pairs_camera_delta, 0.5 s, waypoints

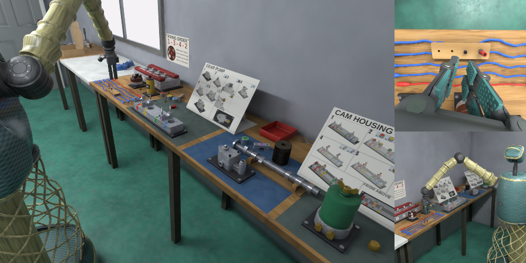R -581 -383 1701, -3 87 50, -39 -47 79, 18. Base. Camera 641, 2 -87 -49

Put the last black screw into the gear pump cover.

position x=-9 y=+39 z=+33 rotation rx=+1.1 ry=-14.4 rz=-8.0 | base forward=+0 left=+0 turn_left=+0.0
